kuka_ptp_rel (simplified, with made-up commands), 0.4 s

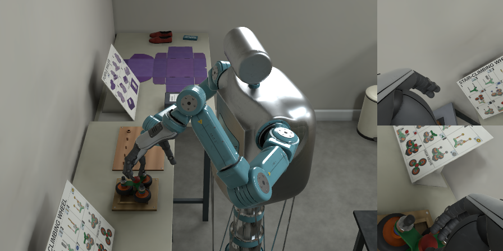R joints 15 41 -33 116 28 -66 24, 422 -205 104, 0 0 -100, 94 34 0, 21, tips 15 28 124, 24 65 125, 6 64 126. L joints 105 50 -47 91 74 -113 32, 464 328 592, 0 0 -100, -100 0 0, 96, tips 15 12 123, 21 -106 124, 4 -106 125. Torso joints 456. Base. Camera 668 1327 1437, -24 -78 -58, -96 29 0

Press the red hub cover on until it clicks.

R: PTP_REL {A1 0.04, A2 -0.04, A3 -0.02, A4 -0.24, A5 0.03, A6 0.17, A7 -0.11}
R: GRIP(5.9)
R: SET_thumb({thumb_x 0.1, thumb_y 3.0, thumb_z -0.4})
R: SET_index({index_x -0.4, index_y -3.0, index_z -0.3})
R: SET_middle({middle_x 0.0, middle_y -3.2, middle_z 0.2})
